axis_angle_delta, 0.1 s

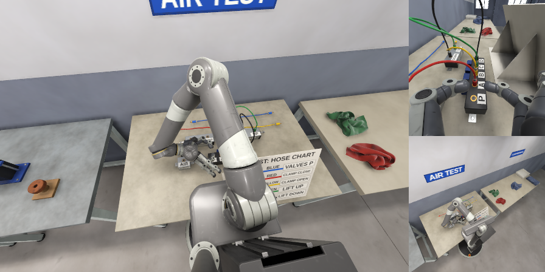R 363 39 135, 1 -92 -38, -100 -1 -1, 27, tips 0 -27 158, 30 124 157, 0 24 160, -30 123 158. Base. Camera 9 146 848, 54 -9 -84, -16 -99 0

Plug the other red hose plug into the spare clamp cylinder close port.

position: 2.3 2.9 2.4; rotation: 0.91 0.01 -0.41 4.8; gripper: 2.7; thumb: 0.0 0.0 0.0; index: 0.0 0.0 0.0; middle: 0.0 0.0 0.0; ring: 0.0 0.1 -0.1
base: 0.0 0.0 0.0
